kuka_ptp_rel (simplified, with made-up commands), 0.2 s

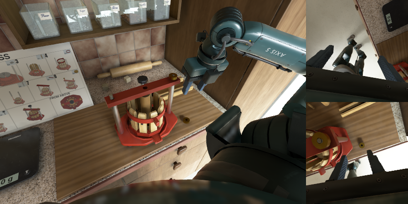R joints 120 101 -103 139 -93 97 -124, 303 -382 1110, 24 -6 -97, -31 -95 -1, 49. L joints 134 71 -94 127 -55 111 -78, 282 281 1245, 0 0 -100, 65 -76 0, 110. Torso joints 480. Base. Head -38 45. Camera 94 -50 1411, 56 -44 -70, -61 -79 0

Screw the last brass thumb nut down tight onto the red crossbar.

R: PTP_REL {A1 -4.63, A2 4.28, A3 -6.65, A4 0.96, A5 -9.03, A6 -8.73, A7 -5.34}
L: PTP_REL {A1 -0.06, A2 0.04, A3 -0.04, A4 0.10, A5 -0.08, A6 -0.08, A7 0.01}
